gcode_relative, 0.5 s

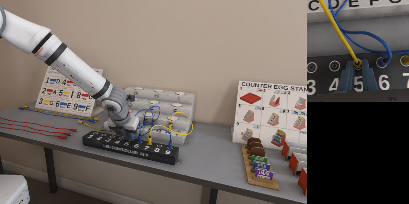R 520 307 58, 18 50 -85, 94 -34 0, 12. Base. Camera 584 -418 427, 4 96 -29, 100 -3 3

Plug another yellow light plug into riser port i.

G91 G1 X-0.3 Y-1.3 Z0.9 A0.0 B0.0 C0.0 S24.7
